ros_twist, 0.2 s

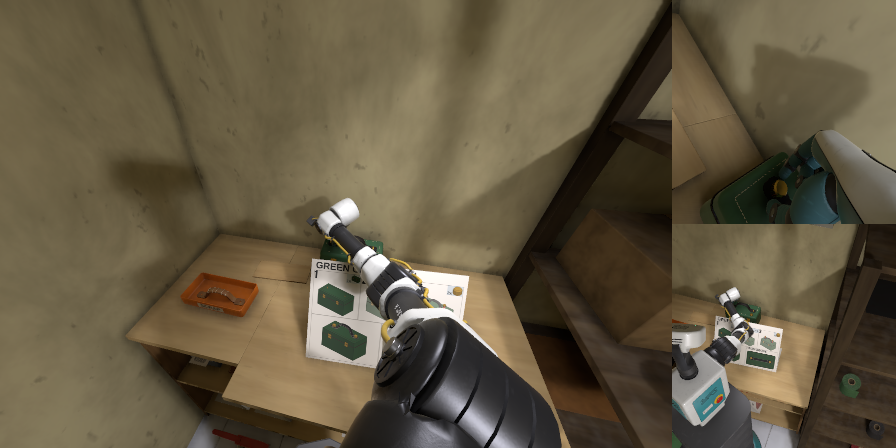R 478 -662 943, 0 0 -100, 78 -63 0, 14, tips 15 26 124, 15 68 125, 6 42 73, -10 41 65, -21 40 59. Base. Head -54 37. Camera 42 -78 1568, 46 -65 -60, -81 -58 0

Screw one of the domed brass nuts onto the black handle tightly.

twist: {linear: {x: 0.000, y: 0.002, z: -0.001}, angular: {x: 0.01, y: -0.02, z: 0.02}}
gripper: {position: 0.014}
thumb: {thumb_x: 0.000, thumb_y: 0.000, thumb_z: 0.000}
index: {index_x: 0.000, index_y: 0.000, index_z: 0.000}
middle: {middle_x: 0.000, middle_y: 0.004, middle_z: 0.007}
ring: {ring_x: 0.000, ring_y: -0.005, ring_z: 0.002}
little: {little_x: 0.000, little_y: 0.000, little_z: 0.000}
cmd_vel: {linear: {x: 0.000, y: 0.000}, angular: {z: 0.00}}
head: {pan: 0.00, tilt: 0.00}
